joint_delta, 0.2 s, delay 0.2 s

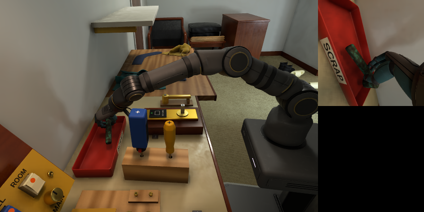R joints -2 55 22 55 -53 39 10, 708 85 63, 16 -43 -89, 93 36 0, 14, tips 12 25 104, 19 52 105, 5 52 105. Torso joints 425. Base. Camera 413 595 487, 16 -83 -53, -99 -17 -3

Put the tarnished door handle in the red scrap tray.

R505506488536489451522486t501522491i499489496m500489495 B500500500
